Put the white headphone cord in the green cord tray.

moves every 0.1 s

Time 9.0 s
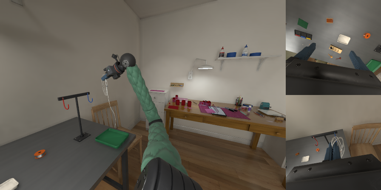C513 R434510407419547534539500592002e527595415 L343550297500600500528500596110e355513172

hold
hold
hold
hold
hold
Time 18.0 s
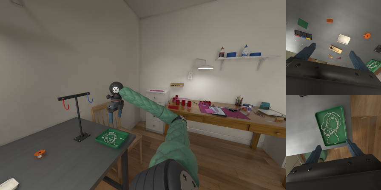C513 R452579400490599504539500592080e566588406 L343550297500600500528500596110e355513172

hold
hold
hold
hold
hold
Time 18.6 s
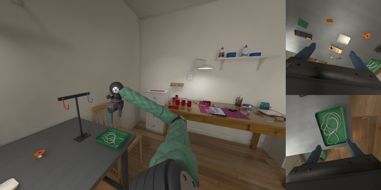C513 R452579400490599504539500592080e566588406 L343550297500600500528500596110e354513172

done
